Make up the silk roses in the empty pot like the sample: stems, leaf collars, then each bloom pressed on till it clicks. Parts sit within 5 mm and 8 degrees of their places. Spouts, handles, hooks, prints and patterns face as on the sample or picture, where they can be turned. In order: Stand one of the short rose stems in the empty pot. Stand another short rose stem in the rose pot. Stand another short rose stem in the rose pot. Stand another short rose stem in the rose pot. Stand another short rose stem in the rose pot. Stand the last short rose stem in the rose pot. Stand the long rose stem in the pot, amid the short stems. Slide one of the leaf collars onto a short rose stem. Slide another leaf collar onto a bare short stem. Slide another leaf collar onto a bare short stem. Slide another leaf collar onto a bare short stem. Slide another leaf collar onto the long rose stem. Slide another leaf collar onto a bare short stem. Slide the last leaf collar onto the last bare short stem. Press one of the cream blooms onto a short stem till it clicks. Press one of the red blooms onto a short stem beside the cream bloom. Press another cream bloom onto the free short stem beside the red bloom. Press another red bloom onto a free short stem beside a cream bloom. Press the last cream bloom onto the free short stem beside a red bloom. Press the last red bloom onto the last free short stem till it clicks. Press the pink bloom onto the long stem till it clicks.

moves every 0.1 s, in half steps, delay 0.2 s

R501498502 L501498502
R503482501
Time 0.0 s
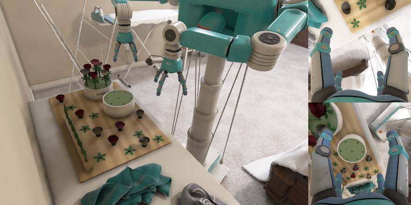C535 R470611507501600500576500435126t500427623i572500623m500572623r428500623e457547577 L522610434500600500424500565126t500573623i573500623m500427623r427500623e588559402

R504458500
R510432497
R519412497
R530402493
R541404487
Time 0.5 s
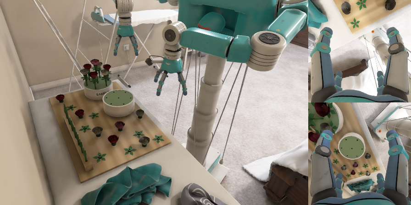C535 R472601506501600500576500435126t500427623i572500623m500572623r428500623e457543577 L522611434500600500424500565126t500573623i573500623m500427623r427500623e588559403

R551410481
R561418478
R569426476
R579434473
R584446470499500498500
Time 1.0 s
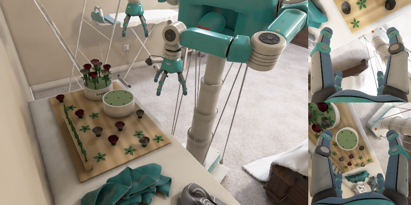C535 R487575501500600500576500435126t500427623i572500623m500572623r428500623e453535563 L522611434500600500424500565126t500573623i573500623m500427623r427500623e588559403

R590456469e501462402
R594468467e509452399
R597480466e518462390
R597496466
R597510466
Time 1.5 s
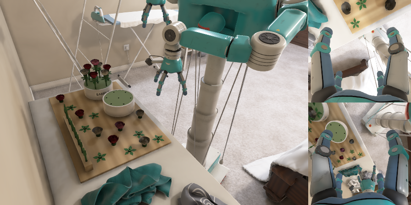C535 R511564492500600500576500435126t500427623i572500623m500572623r428500623e455526535 L522611434500600500424500565126t500573623i573500623m500427623r427500623e588559403

R592526468
R586542470
R574560473
R561576478
R547586486
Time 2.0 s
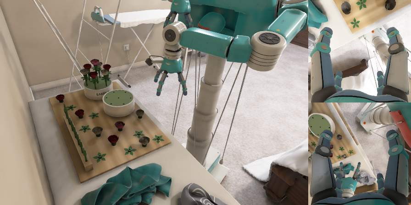C535 R535574483500600500576500435126t500427623i572500623m500572623r428500623e467528506 L522611434500600500424500565126t500573623i573500623m500427623r427500623e588559403

R529586491
R516574496
R509554500
R503532501
R501512502
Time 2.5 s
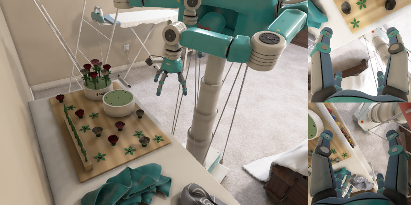C535 R543595481501600500576500435126t500427623i572500623m500572623r428500623e472542498 L522611434500600500424500565126t500573623i573500623m500427623r427500623e588559403

hold
hold
R501496502
hold
R501496502
R501494502
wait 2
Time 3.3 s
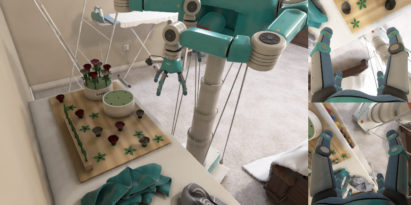C535 R543597481501600500576499435126t500427623i572500623m500572623r428500623e472543498 L522611434500600500424500565126t500573623i573500623m500427623r427500623e588559403

hold
B503500495
B509500484
R500498500 B517499467
B526498451
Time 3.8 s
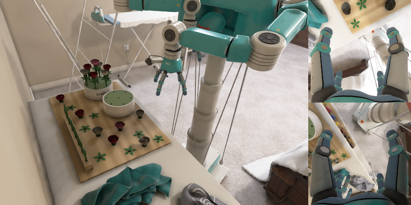C535 R542597481501600500576500435126t500427623i572500623m500572623r428500623e472543498 L521610434500600500425500566126t500573623i573500623m500427623r427500623e587559402

B532497441
L496500500 B536496437
L498498501 B538494438
B537492448
L498498501 B533490461
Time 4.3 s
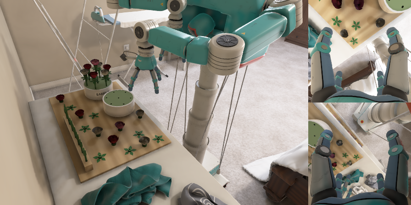C535 R523596480501600500556500417126t500427623i572500623m500572623r428500623e460543516 L491610441500600500444500583126t500573623i573500623m500427623r427500623e545559393

B528489472
L504496500 B520487487
L506496499 B511486503
B504485512
B500485503
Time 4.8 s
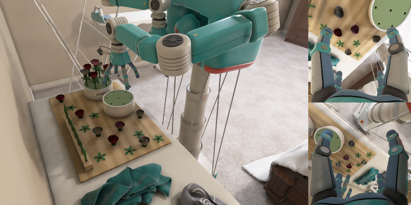C535 R509597479501600500543499410126t500427623i572500623m500572623r428500623e453543524 L471611445500600500457500590126t500573623i573500623m500427623r427500623e519559390

B500486484
B501486467
L496498505 B501485457
R498498501 B501484449
B501483443
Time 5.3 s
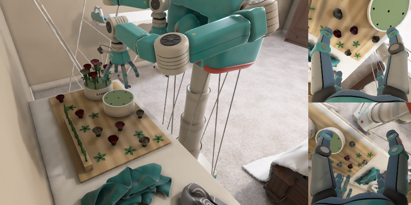C535 R510597483501600500538499407126t500427623i572500623m500572623r428500623e455543531 L470611451500600500463500593126t500573623i573500623m500427623r427500623e513559392

L501498502 B501481438
B502479432
B503477427
R499498503 B504475427
R501498502500502500500 L500498500 B505472428
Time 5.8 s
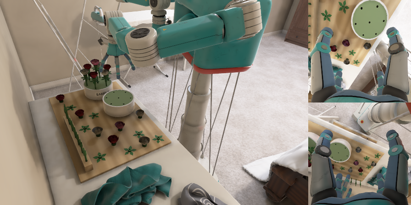C535 R511596494501600500514499401126t500427623i572500623m500572623r428500623e469543554 L464610474500600500487500599126t500573623i573500623m500427623r427500623e491559406

B506470431
B505467438
B504465443
B504463445
B504460448
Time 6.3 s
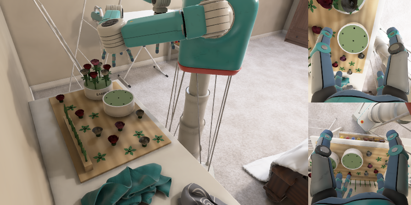C535 R513597507500600499483499401126t500427623i572500623m500572623r428500623e491543577 L462611502500600500517500599126t500573623i573500623m500427623r427500623e468559429

B504458460
B503456471
B502454481
R501498497500498500500 B501453485
B501452488
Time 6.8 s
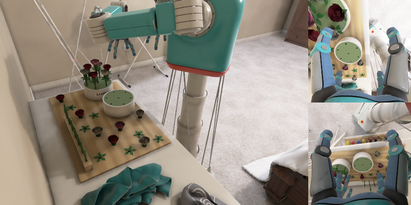C535 R514597516500600499464499407126t500427623i572500623m500572623r428500623e507543588 L463611520500600500536500593126t500573623i573500623m500427623r427500623e456559447

L504496500 B500451495
hold
hold
L503496496
R504496500
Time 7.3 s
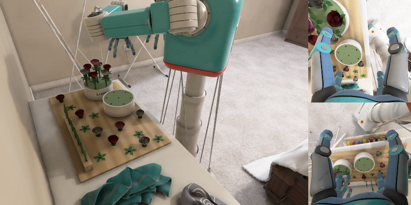C535 R514597517501600499463499407126t500427623i572500623m500572623r428500623e509543589 L463611522500600500538500593126t500573623i573500623m500427623r427500623e454559449

hold
hold
hold
hold
hold
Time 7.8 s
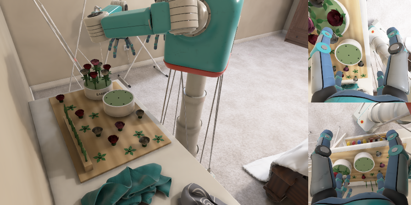C535 R514597517500600499463499407126t500427623i572500623m500572623r428500623e509543589 L463611522500600500538500593126t500573623i573500623m500427623r427500623e454559449

L488502482500498500500t500498500i498500500m500502500r502500500 B500500500
L470508462500496500500t500490500i490500500m500510500r510500500
L455520442500494500500t500488500i488500500m500512500r512500500
L442532431500492500500t500489500i489500500m500511500r511500500
L442534427500492500500t500492500i489500500m500511500r511500500
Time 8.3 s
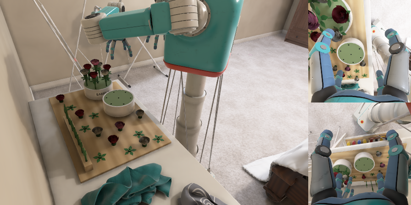C535 R514597517500600499463499407126t500427623i572500623m500572623r428500623e509543590 L457613515500600500535500594115t500564623i564500624m500436624r436500624e452560442

L440536423500490500500t500494500i489500500m500511500r511500500
L439538424500488500500t500495500i489500500m500511500r511500500
L439538426500488500500t500495500i489500500m500511500r511500500
L442538427498488501500t500494500i489500500m500511500r511500500
L441538425499488503500t500492500i489500500m500511500r511500500
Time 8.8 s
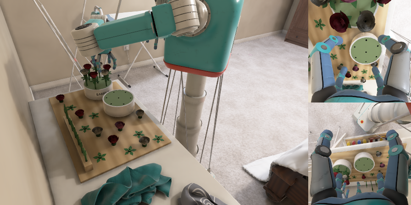C535 R514597517500600499463499407126t500427623i572500623m500572623r428500623e509543589 L440624495501600500526499597089t500554624i549500623m500451623r451500623e450564422

L440536428501488502500t500492500i488500500m500512500r512500500
L439536426500488500500t500491500i488500500m500512500r512500500
L439536426500488500500t500491500i487500500m500513500r513500500
L439536426500488500500t500489500i487500500m500513500r513500500
L439534426500490500500t500488500i487500500m500513500r513500500
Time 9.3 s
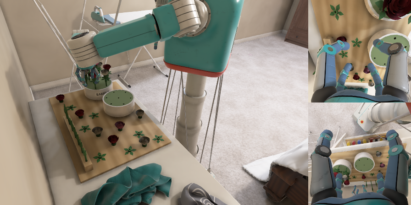C535 R515597517500600499463499407126t500427623i572500623m500572623r428500623e509543589 L424635474500600500515500599060t500541624i532500624m500468624r468500624e452566409

L440532428501490502500t500487499m500509499
L443530428501490502500t500487499i493500499m500507499r507500499
L446526434500492500500t500487499
L458518448t500497499i492500497m500508498r508500497
L472510465498498501500t500488494i477500488m500522488r522500488
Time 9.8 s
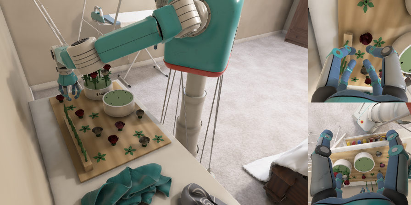C535 R515597517500600499463499407126t500427623i572500623m500572623r428500623e509543589 L407644455500600501505499600028t500522623i519500623m500481623r481500623e454568403

L485502481499498503500t500498500i499500500m500501500r501500500
Lt500489495i488500493m500512493r512500493
Lt500504503i510500505m500491505r490500505
Lt500499500i499500500m500502500r501500500
Lt500493496i488500493m500513492r512500493
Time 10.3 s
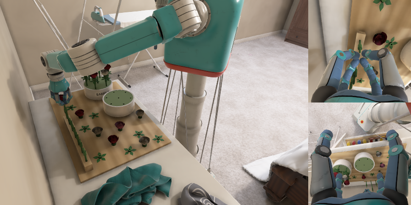C535 R515597517500600499463499407126t500427623i572500623m500572623r428500623e509543589 L403646450500600500504500600008t500513619i508500619m500492619r492500618e454568403

Lt500501501i502500501m500499501r498500501
L502496499t500504503i509500504m500491504r491500504
L504494498
hold
hold
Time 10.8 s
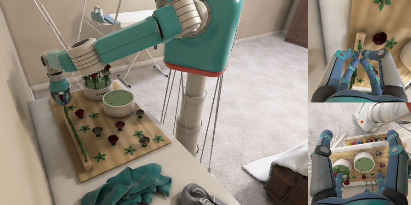C535 R515597517500600499463499407126t500427623i572500623m500572623r428500623e509543589 L403646450500600500504500600017t500516622i514500622m500486622r486500622e454568402

hold
L501516502i501500500m500499500
L501534502501500497500
L501542502
L500540500
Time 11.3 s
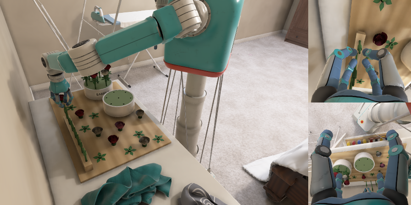C535 R515597517500600499463499407126t500427623i572500623m500572623r428500623e509543589 L403650450501600500504500600021t500517623i517500623m500483623r483500623e454570405

L502532499
L502520499
L502508499
hold
hold
